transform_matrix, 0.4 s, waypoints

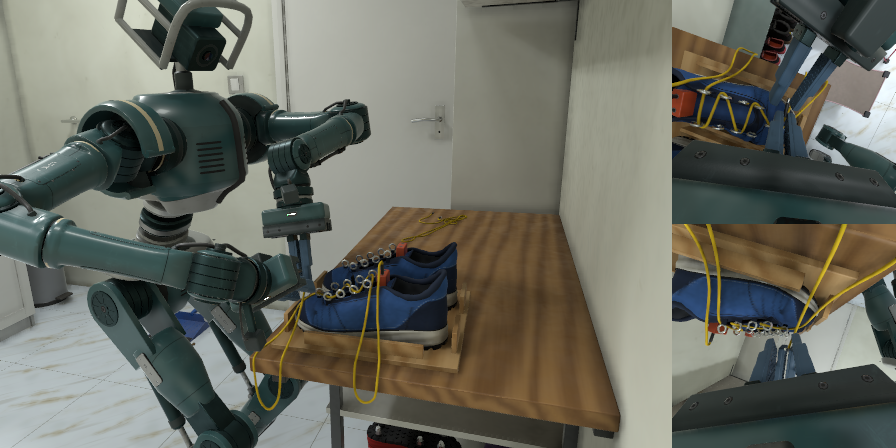R 414 -229 103, 14 89 -43, -85 -12 -52, 22. L 404 -199 114, 22 -27 -94, -96 -22 -16, 4. Base. Camera 795 -931 435, -39 88 -27, 92 40 -3
right matrix: 0.516 -0.845 0.139 0.414 -0.436 -0.120 0.892 -0.229 -0.737 -0.521 -0.431 0.103; gripper: 0.022
left matrix: 0.165 -0.961 0.221 0.404 -0.935 -0.224 -0.275 -0.199 0.313 -0.161 -0.936 0.114; gripper: 0.004
base: 0.000 0.000 0.000

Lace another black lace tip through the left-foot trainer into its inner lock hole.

right matrix: 0.420 -0.888 0.189 0.414 -0.659 -0.155 0.736 -0.220 -0.624 -0.434 -0.650 0.113; gripper: 0.030
left matrix: 0.092 -0.962 0.257 0.401 -0.904 -0.189 -0.384 -0.177 0.418 -0.197 -0.887 0.109; gripper: 0.000
